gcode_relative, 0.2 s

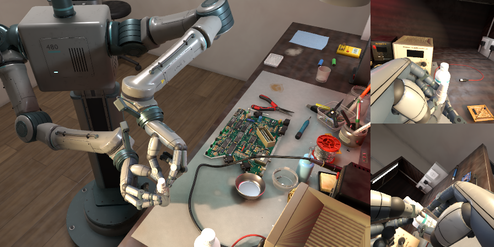R 604 283 108, 49 87 2, 87 -49 0, 23, tips 21 29 121, 23 69 123, 5 66 122, -8 29 64, -17 31 57. L 599 291 145, 69 -20 -70, -39 -91 -13, 5, tips 12 -42 118, 25 -66 123, 6 -59 119, -8 -29 69, -17 -31 60. Camera 1054 307 694, -76 6 -65, 7 100 0

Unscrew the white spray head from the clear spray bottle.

T1 G91 G1 X0.0 Y0.0 Z0.0 A0.0 B0.0 C0.0 S8.6
T1 M100 (thumb) -1.9 -1.2 1.0
T1 M100 (index) 0.3 1.0 0.5
T1 M100 (middle) 0.1 1.4 1.0
T2 G91 G1 X0.0 Y0.0 Z0.0 A0.0 B0.0 C0.0 S42.3
T2 M100 (thumb) 0.6 13.2 1.5
T2 M100 (index) -0.2 -8.0 0.5
T2 M100 (middle) -0.1 -6.5 1.0
T2 M100 (ring) 0.0 -1.6 5.0
T2 M100 (little) -0.7 -0.7 5.0
